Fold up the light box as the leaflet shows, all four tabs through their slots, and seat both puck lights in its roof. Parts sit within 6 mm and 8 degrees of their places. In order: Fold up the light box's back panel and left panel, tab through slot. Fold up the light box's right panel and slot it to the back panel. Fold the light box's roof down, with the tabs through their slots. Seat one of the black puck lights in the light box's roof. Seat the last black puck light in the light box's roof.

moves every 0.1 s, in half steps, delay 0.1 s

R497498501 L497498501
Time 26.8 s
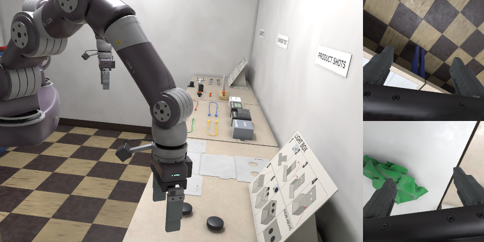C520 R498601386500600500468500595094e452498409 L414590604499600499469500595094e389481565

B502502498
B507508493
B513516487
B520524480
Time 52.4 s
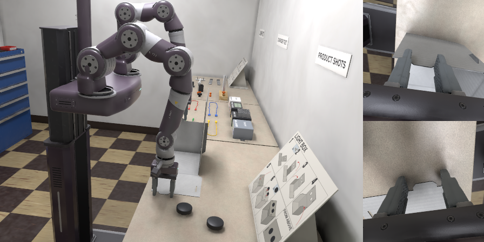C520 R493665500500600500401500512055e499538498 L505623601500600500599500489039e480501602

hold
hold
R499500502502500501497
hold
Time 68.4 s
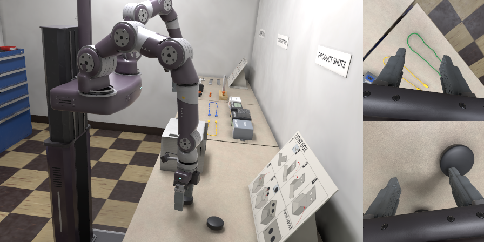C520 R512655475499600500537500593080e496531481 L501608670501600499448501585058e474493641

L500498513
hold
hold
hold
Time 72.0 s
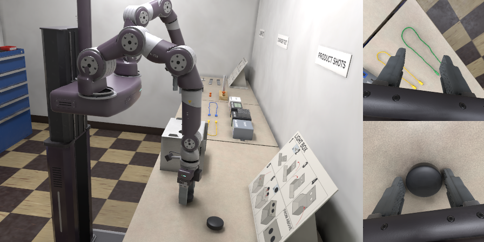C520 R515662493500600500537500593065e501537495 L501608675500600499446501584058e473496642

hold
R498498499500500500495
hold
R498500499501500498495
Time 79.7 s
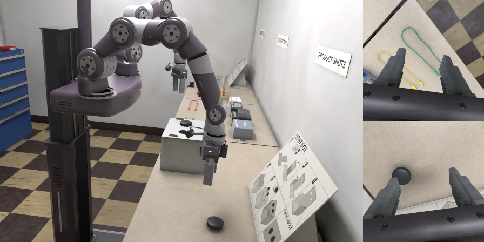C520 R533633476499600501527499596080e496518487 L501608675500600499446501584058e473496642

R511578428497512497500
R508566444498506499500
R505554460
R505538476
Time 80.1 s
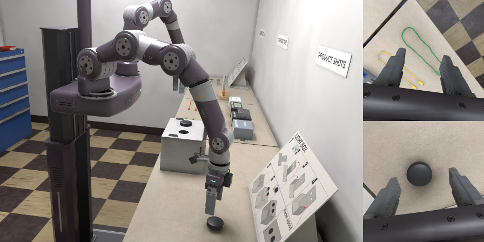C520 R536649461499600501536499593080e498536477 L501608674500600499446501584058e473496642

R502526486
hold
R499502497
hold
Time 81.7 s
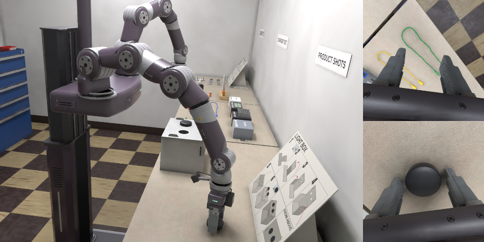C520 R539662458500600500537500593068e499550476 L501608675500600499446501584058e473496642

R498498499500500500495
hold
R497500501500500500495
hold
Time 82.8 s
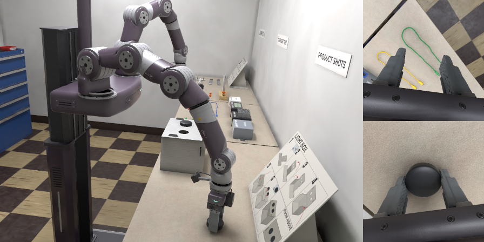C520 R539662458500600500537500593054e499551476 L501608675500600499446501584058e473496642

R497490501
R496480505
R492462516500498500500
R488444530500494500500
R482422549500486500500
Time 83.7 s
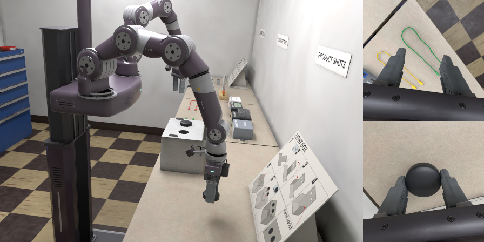C520 R534642472501600499524500597054e498525484 L501608675500600500446500584058e473496642

R467420604501466503500
R466426607502468501500
R466430612502468501500
R465434614504468502500
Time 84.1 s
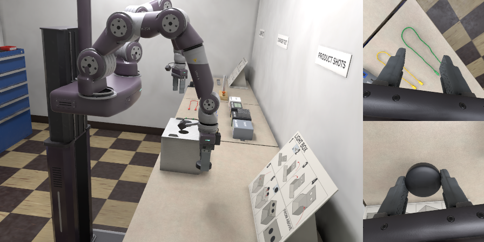C520 R527625493501600499500501600054e492507499 L501608675500600499446500584058e473496642

R466438616503468503500
R466446616501466503500
R467452619502466501500
R467458624502466501500
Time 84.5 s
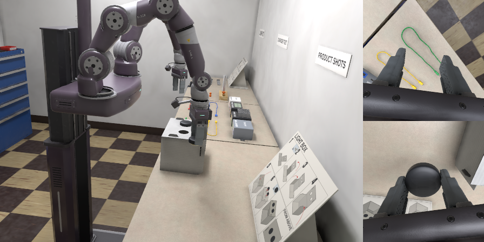C520 R520613517501600499477501597054e484496514 L501608675500600499446500584058e473496642

R467466624504464502500
R469476620504468502500
R472488613502474501500
R477498597502480501500
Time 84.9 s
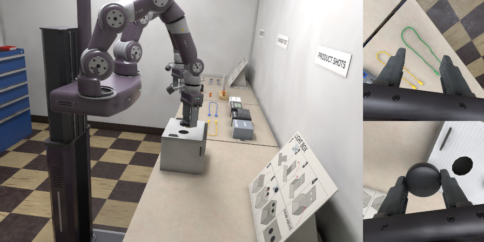C520 R513606543501600499455501589054e477491528 L501608675500600499446500584058e473496642

R484504578502488501500
R489504552502494501500
R493506530
hold
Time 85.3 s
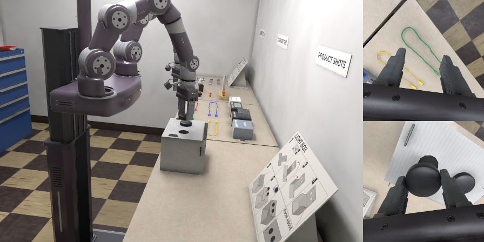C520 R510606559500600499446501584054e475493537 L501608675500600499446501584058e473495642

R497500501
hold
hold
R498506499
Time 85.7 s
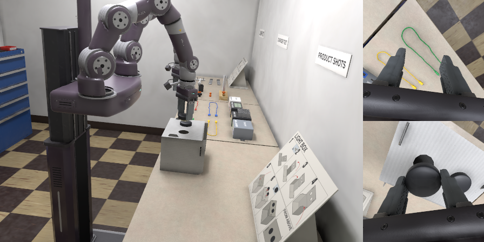C520 R510607561500600500446500584054e475493538 L501608675500600499446501584058e473495642

R498516499
R496528498
R496538498
R497544497
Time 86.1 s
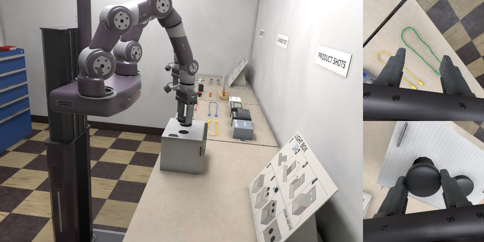C520 R509611561500600500446500584054e477496539 L501608675500600499446501584058e473495642

R497542497
R496536498
R498528499
R496518498
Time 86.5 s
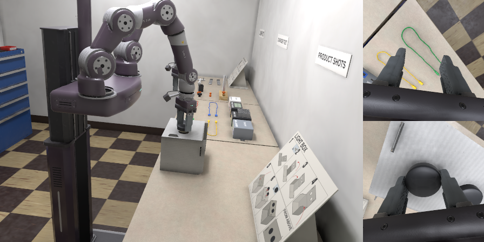C520 R509620561500600500446500584054e480502541 L502608675500600499446501584058e473495642

R497512497
R499508497
R498504499
R498500499
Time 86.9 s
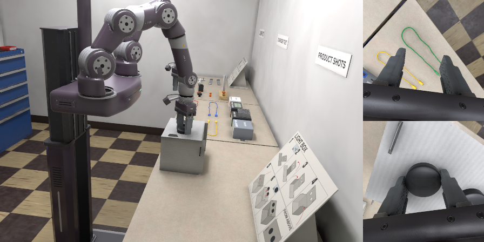C520 R509623561500600500446500584054e482504542 L501608675500600499446501584058e473495642

hold
hold
R496498498500500500522
hold
hold
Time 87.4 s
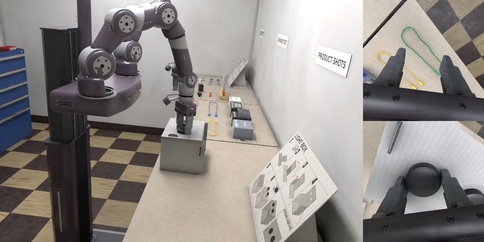C520 R509623561500600500446500584072e482504542 L501608675500600499446501584058e473495642

hold
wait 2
R499486497
R495468496
R484444488
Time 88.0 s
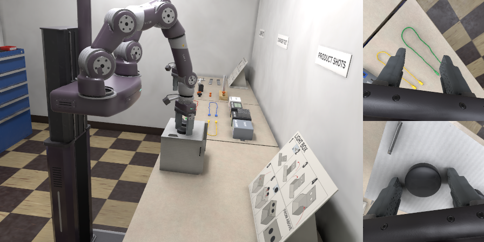C520 R509622561500600500446500584076e481504542 L502608675500600499446501584058e473495642

R465428480
R447422467
R435424459
R442440464
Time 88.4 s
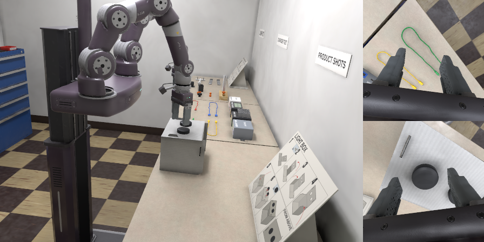C520 R503609557501600500446500584076e473492537 L501608675500600499446501584058e473495642

R457460474 L499498497
R478480485
hold
hold
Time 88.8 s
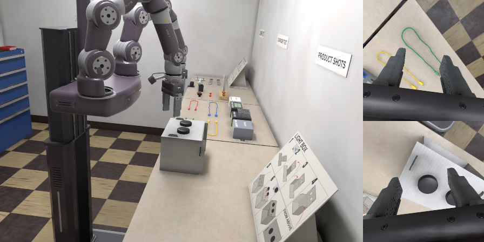C520 R495600551501600500446500584076e463484531 L501608675500600499446501584058e473496642

hold
hold
hold
hold
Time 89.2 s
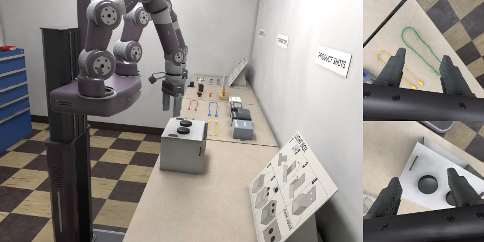C520 R495600551500600500446500584076e463484531 L502608675500600499446501584058e473496642

hold
hold
hold
hold
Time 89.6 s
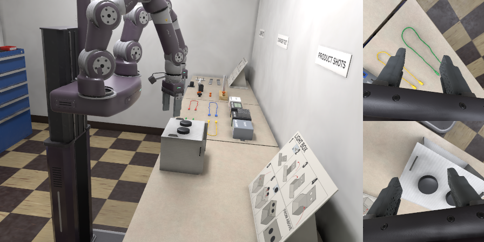C520 R495600551500600500446500584076e463484531 L502608675500600499446501584058e473496642

hold
hold
hold
hold
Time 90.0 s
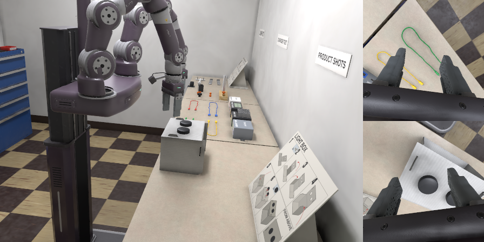C520 R495600551500600500446500584076e463484531 L502608675500600499446501584058e473496642

done
